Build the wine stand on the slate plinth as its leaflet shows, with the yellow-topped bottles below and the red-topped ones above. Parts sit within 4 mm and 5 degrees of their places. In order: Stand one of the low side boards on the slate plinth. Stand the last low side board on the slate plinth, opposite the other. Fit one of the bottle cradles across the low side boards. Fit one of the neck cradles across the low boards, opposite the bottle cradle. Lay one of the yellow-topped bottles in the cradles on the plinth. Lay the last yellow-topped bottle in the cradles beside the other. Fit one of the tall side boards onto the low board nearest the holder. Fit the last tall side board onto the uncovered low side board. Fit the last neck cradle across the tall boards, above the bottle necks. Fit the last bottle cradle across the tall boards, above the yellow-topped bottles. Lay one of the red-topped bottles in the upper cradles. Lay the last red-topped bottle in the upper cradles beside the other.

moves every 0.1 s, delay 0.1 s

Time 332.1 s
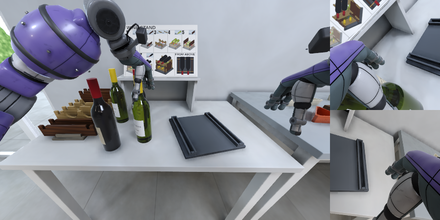C529 R572533309500600500534500594096t515488623i521606624m504606625r487607622e610517236 L480529347500600500466500406096t515512623i521394624m504394625r487393622e410519303 E519529

hold
R500498500 L500498500
R500492499e499497502 L500492500e504501503
R500485499e498492502 L500485499e507498505
R500479500e497488503 L500479499e510496504
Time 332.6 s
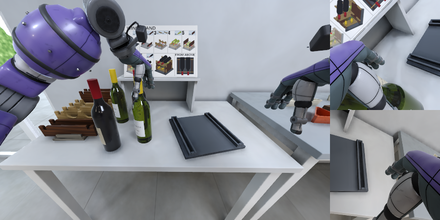C529 R572532309500600500534500594096t515488623i521606624m504606625r487607622e609519236 L480528347500600500466500406096t515512623i521394624m504394625r487393622e410521304 E519529

R500477500e496485503 L499477499e510492503
R499474500501500500500e497481501 L500474500501500500500e508486502
R500477500e498480499 L500477500e506484501
R500478500e498481500 L500478500e506484501
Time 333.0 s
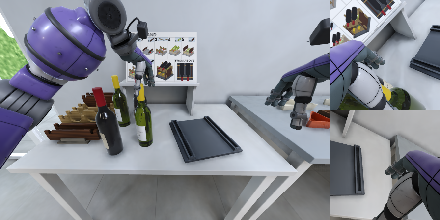C529 R573530311500600501534499594096t515488623i521606624m504606625r487607622e609520239 L481527349500600501466501406096t515512623i521394624m504394625r487393622e415525307 E519529

R500478500e497480500 L500478500e505484500
R500481500e498482500 L500481500e504485500
R500479500e498480500 L500479500e505484500
R500476500e497478500 L500476500e506482500
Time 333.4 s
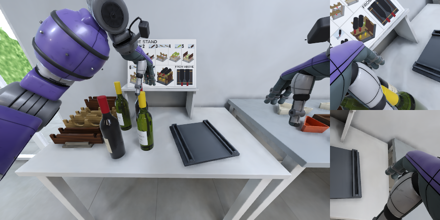C529 R573530313500600501534499594096t515488623i521606624m504606625r487607622e608521241 L481526350500600501466501406096t515512623i521394624m504394625r487393622e418527309 E519529

R500475500e497477499 L500475500e505480499
R500476500e497477499 L501476500e505481499
R500477500e498477498 L500477501e506482499
R500479500e498477498 L500479501e506483499
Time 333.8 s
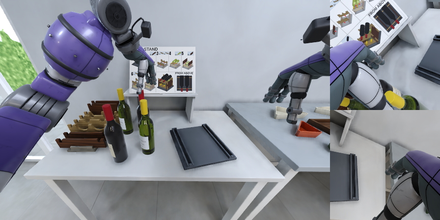C529 R574529315500600501534499594096t515488623i521606624m504606625r487607622e608521243 L482526353500600501466501406096t515512623i521394624m504394625r487393622e421529311 E519529

R500483501e498479497 L500483500e504485498
R500490501499500500500e499486497 L500490500e504492498
R501497501 L501498501499500500500e505500500
Le504503501
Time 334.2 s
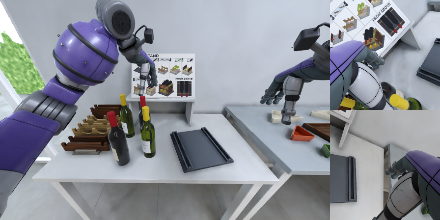C529 R575533318500600500534500594096t515488623i521606624m504606625r487607622e608523244 L483529355500600501466501406096t515512623i521394624m504394625r487393622e423533313 E519529

R500502500
hold
hold
E498502
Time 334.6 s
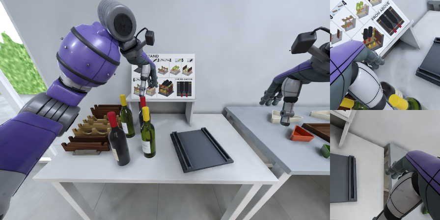C529 R575533318500600500534500594096t515488623i521606624m504606625r487607622e608523244 L483530355500600500466500406096t515512623i521394624m504394625r487393622e424533313 E519529

E482513
E455533
E431550
E425555
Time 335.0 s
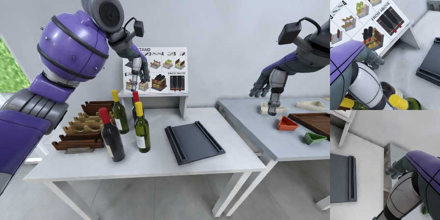C533 R566532325500600500525500597096t515488623i521606624m504606625r487607622e606521255 L471528354500600500475500403096t515512623i521394624m504394625r487393622e417532307 E514533

E443542
hold
hold
hold
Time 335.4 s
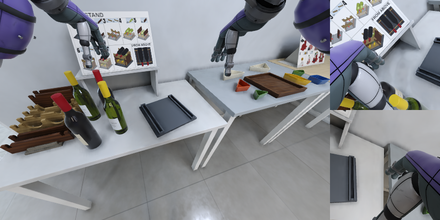C543 R542528341500600500502500600096t515488623i521606624m504606625r487607622e597517282 L443525347500600500498500400096t515512623i521394624m504394625r487393622e401528288 E501543

hold
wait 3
B503497505
B509492517
B517486532
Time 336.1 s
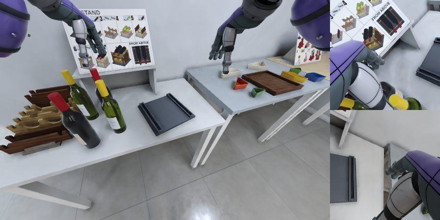C543 R541528342500600500501500600096t515488623i521606624m504606625r487607622e597517283 L442524347500600500499500400096t515512623i521394624m504394625r487393622e401528288 E500543

R502501503 B525480545
B532475556
B538470567
B541468573
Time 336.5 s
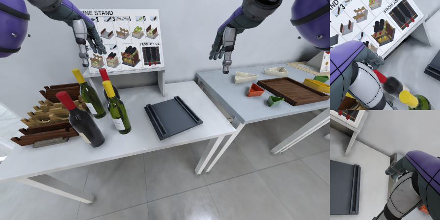C543 R541528342500600500501500600096t515488623i521606624m504606625r487607622e597517283 L442524347500600500499500400096t515512623i521394624m504394625r487393622e401528288 E500543

B543467575
B544467577
B542468575
B538471568
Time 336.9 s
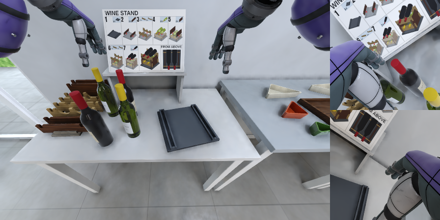C543 R541528342500600500501500600096t515488623i521606624m504606625r487607622e597517283 L442524347500600500499500400096t515512623i521394624m504394625r487393622e400528288 E500543

B533475559
B526479547
B519484535
B511491520
